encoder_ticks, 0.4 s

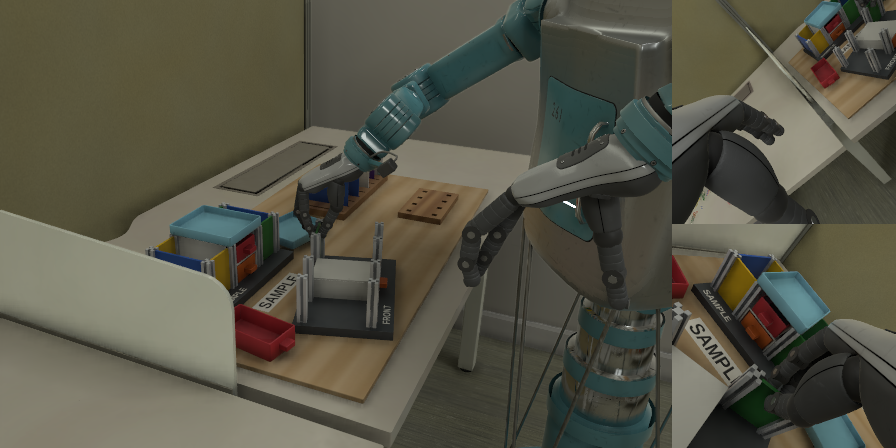R joints 53 38 -72 118 14 -90 84, 480 -152 843, 6 1 -100, 97 -23 6, 0, tips 15 40 124, 24 53 125, 6 54 125. L joints 52 119 -52 139 106 -36 -8, 329 362 1022, 0 0 -100, -87 50 0, 96, tips 15 12 123, 21 -106 124, 4 -106 125. Torso joints 295. Base. Camera 561 808 1278, -11 -91 -40, -99 11 2
2653,2477,1232,3387,2211,1020,3002,0,15,40,124,24,53,125,6,54,125,2638,3402,1457,3627,3254,1642,1957,96,15,12,123,21,-106,124,4,-106,125,295,0,0,2048

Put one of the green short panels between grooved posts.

2653,2477,1232,3386,2211,1020,3002,3,15,37,124,24,56,125,6,57,125,2638,3402,1457,3627,3255,1642,1957,96,15,12,123,21,-106,124,4,-106,125,295,0,0,2048
